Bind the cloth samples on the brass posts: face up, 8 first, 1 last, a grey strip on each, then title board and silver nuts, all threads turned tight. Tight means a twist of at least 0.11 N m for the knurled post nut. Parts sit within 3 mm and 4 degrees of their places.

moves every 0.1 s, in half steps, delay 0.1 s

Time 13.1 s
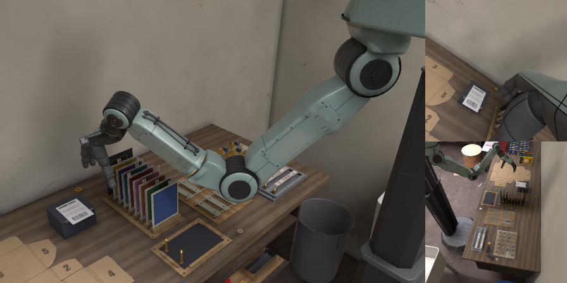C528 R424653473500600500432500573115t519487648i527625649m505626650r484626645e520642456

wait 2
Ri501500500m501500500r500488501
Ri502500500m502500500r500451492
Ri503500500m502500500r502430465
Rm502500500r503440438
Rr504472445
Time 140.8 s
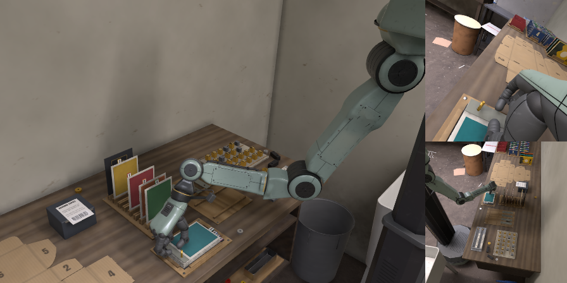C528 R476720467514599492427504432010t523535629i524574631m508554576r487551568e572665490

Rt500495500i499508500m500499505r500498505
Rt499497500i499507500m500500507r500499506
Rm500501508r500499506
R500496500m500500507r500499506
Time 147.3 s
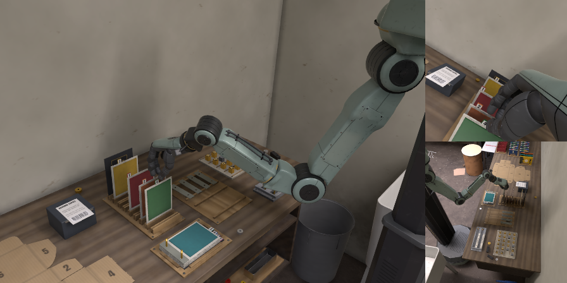C528 R460675509476597502428481566007t520543649i531570650m508569650r487548580e575666488

R500518500
R500536500500500498500
R500542502
R498538502
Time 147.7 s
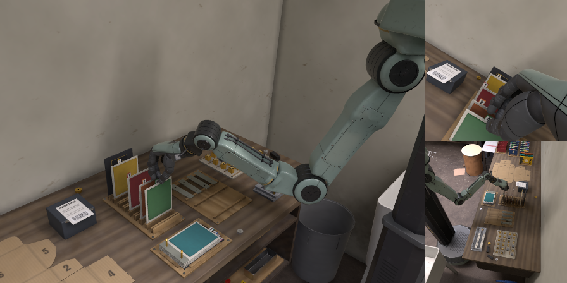C528 R460679509477597502428481566007t520543649i531570650m508569650r487548580e576666488

R500532500
R500522500
hold
R502502500
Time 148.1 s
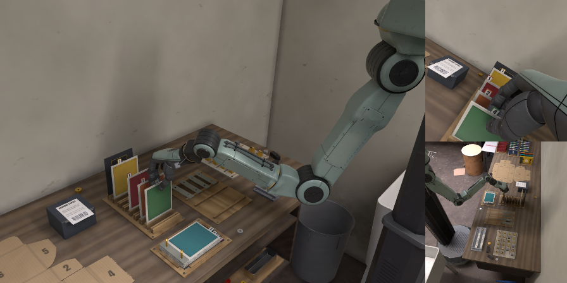C528 R460686509477597502428482566007t520543649i531570650m508568649r487548580e578667488

Rm500502501
hold
Rt500502500i500497500m500499501
Rt500505500i500494500m500496500
Rt500505500m500495500
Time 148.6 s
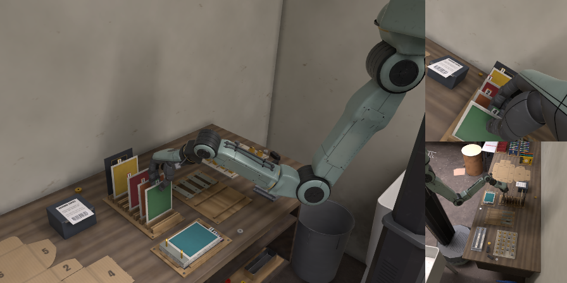C528 R460686509477597502428481566007t520543649i531570650m508569650r487548580e579667488

Rt500501500i500498500m500494500
Rt500507497i499496498m500497498r500500499
R500502500t501515495i498493497m500495497r500500496
R498500500t502522492i498490496m499493495
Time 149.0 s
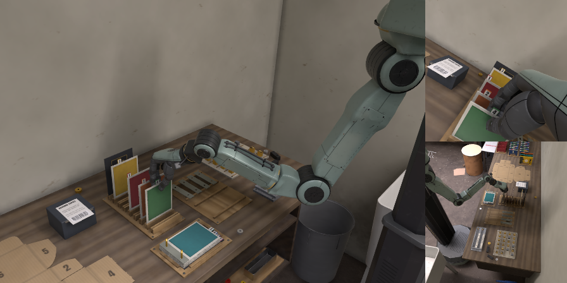C528 R460686509477597502428481566002t520544649i531566651m508565651r487548580e578667488

R498490502497500496500t502520493r500500496
R498478502493500491500m499492496r500500497
R500458502487502488500r500500497
R504448502483502488500i497490496r500500497
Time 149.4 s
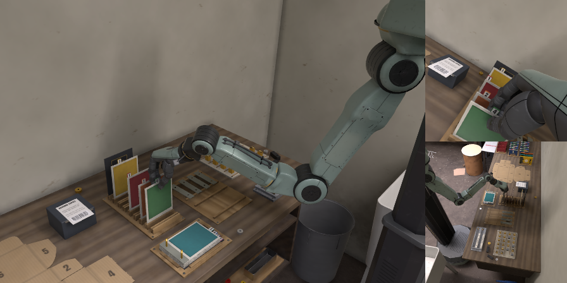C528 R460685509479598500427484567000t520546649i531565650m508565650r487548575e576666488

R512456501477506493500t502520493r500501497
R522474501474512497500
R530490500470518500500r500501497
R532498500468520502500
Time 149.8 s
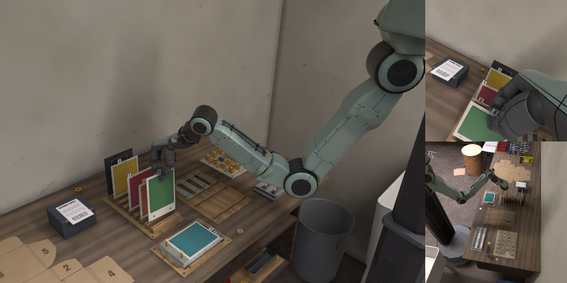C528 R462676508485598486429499571000t519546649i531565650m508565650r487549572e570663491

R532504500468518500500r500501497
R531506498468518500500
R532508498470520500500
R532510498470522500500r499502499
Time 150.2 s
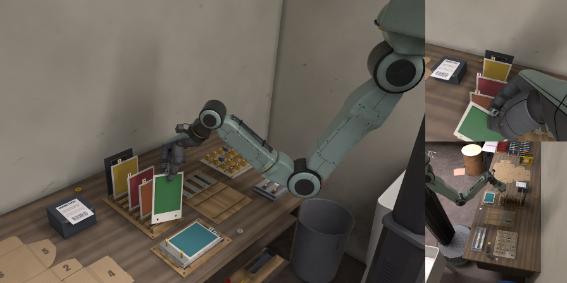C528 R470676507479591464441518579000t519546649i530565650m508565650r487550568e574665494

R532512498468522498500
R532516498468520498500
R530518500470520498500
R531524498470520498500
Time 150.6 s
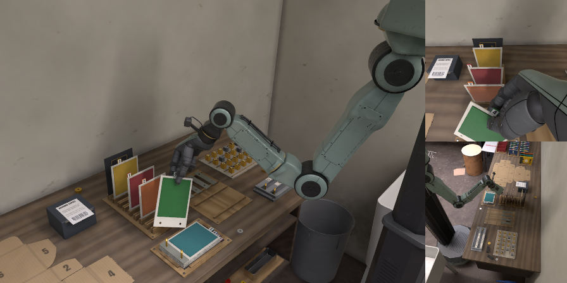C528 R476678506472580447455537581000t519546649i530565650m508565650r486552567e581668495

R531524498470522498500
R531524496470522498500
R531526496468520496500
R533528496468520496500
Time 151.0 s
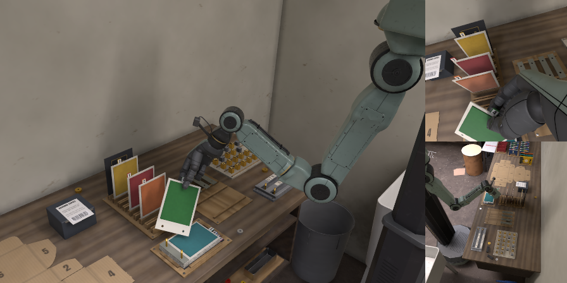C528 R483683504462567436468556577000t519546649i530565650m508565650r486552567e590671495

R531528496470522496500
R531528496470522496500
R531528496470522496500
R531528496470522496500
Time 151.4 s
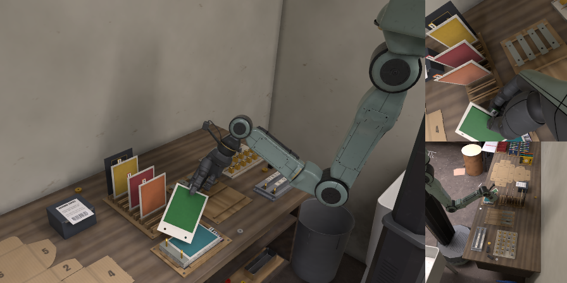C528 R489688503452551429482574565000t519546649i530565650m508565650r486552567e599673493

R531528494470522494500
R531528494470522494500
R531528494470520494500
R531528494470520496500
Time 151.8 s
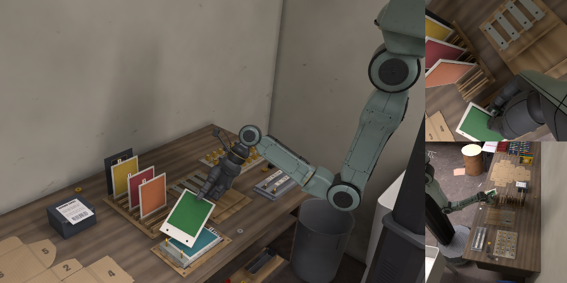C528 R494693502443538428493586551000t519546649i530565650m508565650r486552567e608674490

R529526493470522496500
R529526493470522494500
R529526493470520494500
R527526493470518494500
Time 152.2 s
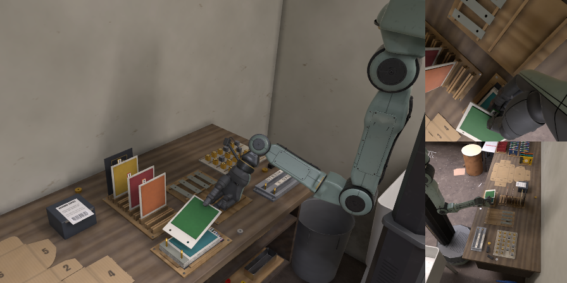C528 R501699500431522432503596528000t519546649i530565650m508565650r486552567e616675486

R521520494478514495500
R515512496486510496500
R506504499
R502502500498502500500
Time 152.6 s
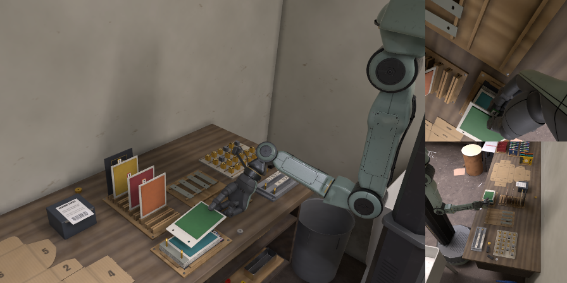C528 R506703499424513437509599511000t519546649i530565650m508565650r486552567e622675483

hold
hold
R493504491
R484508482498500500500
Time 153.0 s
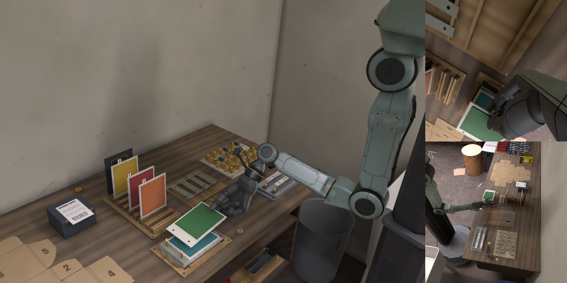C528 R506703499423513438509599510000t519546649i530565650m508565650r486552567e622675483

R481508477498502498500
R482508480t503520492i499491497
R489510489
R497510496
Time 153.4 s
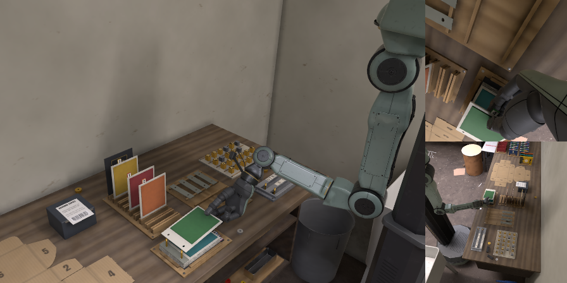C528 R502705495423513438510599509000t519546649i531565650m508565650r486552567e621675484

R500508498
R500506500
R500506500
R500508500
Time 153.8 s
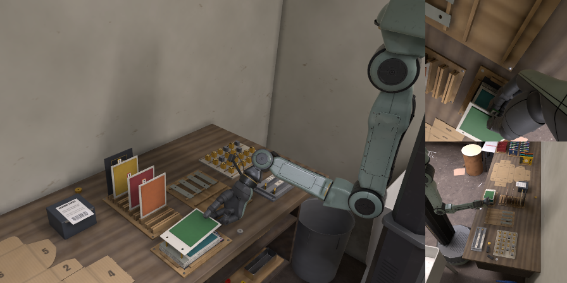C528 R502707494423513438510599509000t520546649i532565650m508565650r486552567e621675484

R500508498
R500508498
R500510500
R500510502
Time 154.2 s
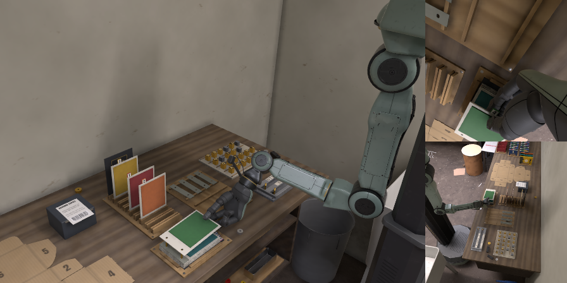C528 R501709494423513438510599509000t520546649i532565650m508565650r486552567e621675484

R500506502502500496500
R500502500507500495500
R498500496509500493500
R497500496509500491500
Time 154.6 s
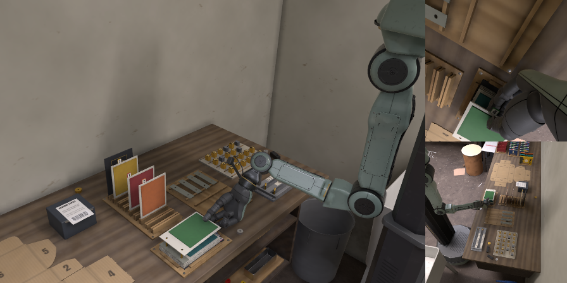C528 R501710494423516438512599511000t520546649i532565650m508565650r486552567e621675484

R496500498507500493500
hold
hold
hold
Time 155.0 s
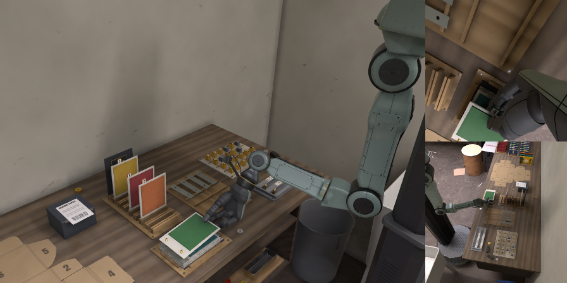C528 R501711494424523439517597516000t520546648i532565650m508565650r486552567e620675485

hold
R500498500504500497500t502510497i498495498m500496498
R498498498509500493500t500501500i500499500m500499500
R498498496516500486500t500499500i500501500m500501500
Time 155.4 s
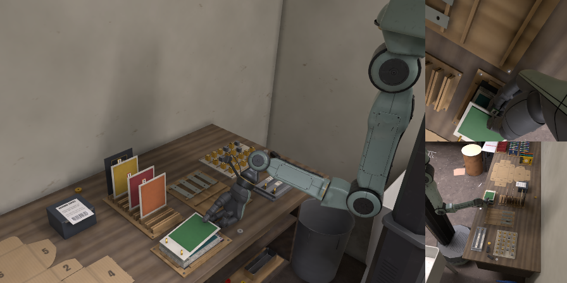C528 R501711494424525440518597517000t520546649i532565650m508566650r486552567e620675485

R498498496523500481500
R497498496525500479500t500500499i500501499m500501499
R494498497525500477500t500499500i500501500m500501500
R496496498525500477500t500495500i500505500m500505500r500500501
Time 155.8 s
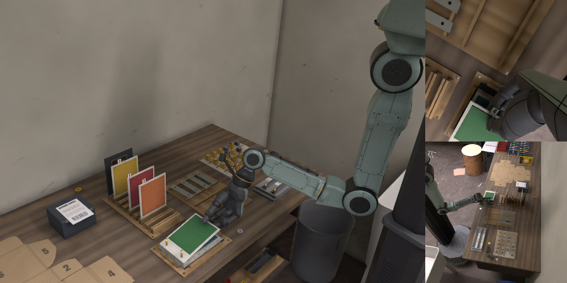C528 R501711493429543445530590531004t520544649i532567650m508567650r486552567e616675487

R498496500525500477500t500491500i499510500m500508500r500498505
R507494509525498479500t500489500i499514499m500510500r501497508
R516492518525496479500t500491500i499515498m500509500r501497508
R521490523520492482500t500495500i499506500r500499506
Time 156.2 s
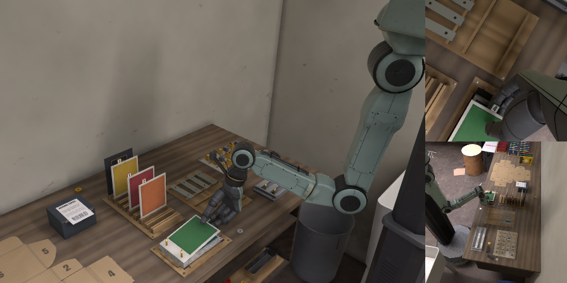C528 R501711494438564455545576547021t520536649i531577650m508575650r486550572e607674488

R523490525518486486500i500499500r500499505
R521492523516478488500i500496501
R520494521515472490500
R520496519513470492500
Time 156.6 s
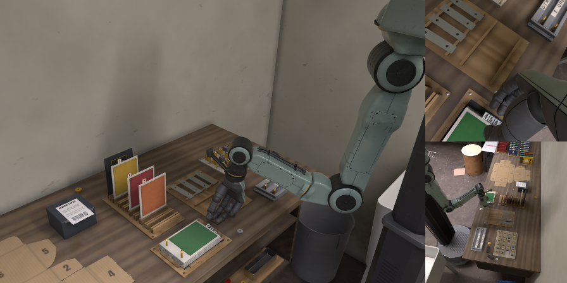C528 R507710499451577459547563562030t520531649i531581650m508580650r487548579e604674488

R520496519511470493500
R516496514509478495500
R511498507506486497500
hold
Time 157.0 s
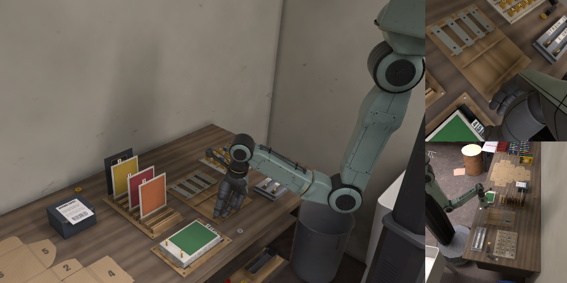C528 R511709503463582457536555575030t520531649i531581650m508580650r487548579e605674488

R500500500502498498500
hold
hold
Rt500499500i500502500
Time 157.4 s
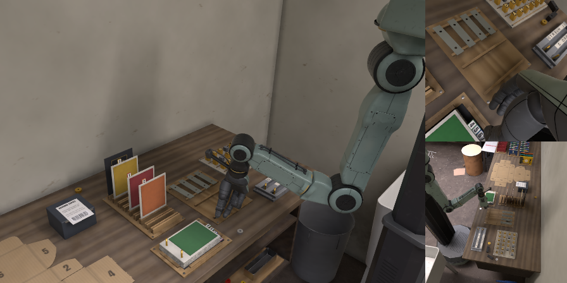C528 R512709503467584458534553578030t520531649i531581650m508580650r487548579e605674488

Rt499490502i498513503m499490493
Rt499474502i494529502m498478474
Rt500464500i491537499m499476456
Rt501469498i492529496m501486454
